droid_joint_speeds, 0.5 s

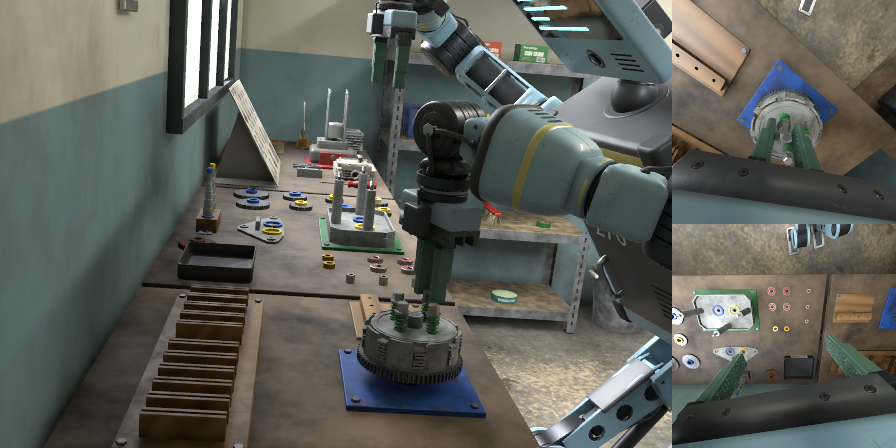R joints 169 49 -97 92 -58 115 -131, 458 -295 362, 0 0 -100, 0 100 0, 110. L joints 126 38 -80 97 93 -100 72, 544 185 125, 0 -2 -100, -21 98 -2, 24. Torso joints 288. Base. Camera 946 1064 434, -28 -93 -24, -96 27 8

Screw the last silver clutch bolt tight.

[0.00, 0.00, 0.00, 0.00, 0.00, 0.00, 0.00, 0.00, 0.04, 0.02, -0.05, 0.02, 0.02, 0.04, 2.06, 0.78, -0.002, 0.000, 0.000, 0.000]
